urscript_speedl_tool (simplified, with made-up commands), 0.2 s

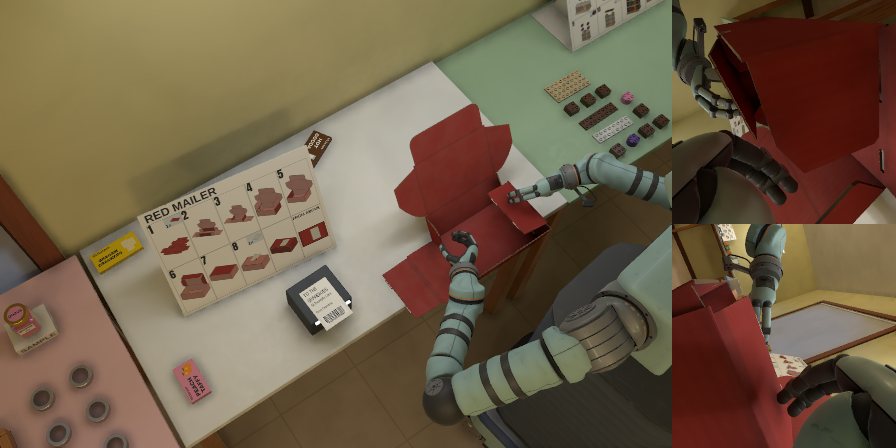R 444 1538 933, -67 73 12, -69 -56 -45, 56, tips 13 5 104, 18 74 105, 3 73 106. L 256 1533 802, -54 41 74, -81 0 -59, 28, tips 12 -19 104, 18 -59 105, 4 -60 105. Base. Camera 2404, -1 87 49, 100 1 0

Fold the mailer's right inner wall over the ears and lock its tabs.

right: speedl(in_tool([0.000, 0.000, 0.000, 0.00, 0.00, 0.00]), a=5)
right: rq_move(81)
right: set_thumb([0.000, 0.000, 0.000])
right: set_index([-0.001, -0.006, 0.001])
right: set_middle([0.000, 0.000, 0.000])
left: speedl(in_tool([0.067, 0.002, 0.050, 0.00, 0.00, 0.00]), a=5)
left: rq_move(166)
left: set_thumb([0.000, 0.000, 0.000])
left: set_index([0.000, 0.000, 0.000])
left: set_middle([0.000, 0.000, 0.000])
set_base([0.000, 0.000, 0.00])
